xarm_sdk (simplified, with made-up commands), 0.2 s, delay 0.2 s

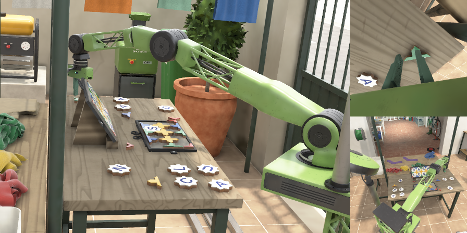R 1180 2 35, -1 0 -100, 100 1 -1, 32. Base. Camera -396 1800 699, 49 -82 -29, -84 -53 9
arm.set_servo_cartesian([1180.2, 2.5, 34.9, -179.5, -0.2, 90.7])
arm.set_gripper_position(258)
base.move(0.0, 0.0, 0.0)

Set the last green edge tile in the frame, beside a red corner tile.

arm.set_servo_cartesian([1198.4, -0.4, 29.1, -180.0, -0.1, 88.2])
base.move(0.0, -0.1, 0.0)
